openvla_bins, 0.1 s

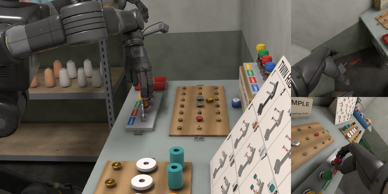R 0 -16 1139, 8 93 35, 16 34 -93, 19, tips 14 30 124, 24 63 125, 6 65 125, -10 43 56, -22 41 51. L -57 -316 1563, 7 92 39, -99 11 -8, 96, tips 15 12 123, 21 -106 124, 4 -106 125, -13 -107 122, -28 -104 102. Base. Camera 508, -7 -92 -39

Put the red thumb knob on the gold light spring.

128 128 128 131 167 144 13 128 128 128 128 128 128 128 128 128 128 128 128 128 128 128 128 128 128 128 128 128 255 128 128 128 128 128 128 128 128 128 128 128 128 128 128 128 128 128 128
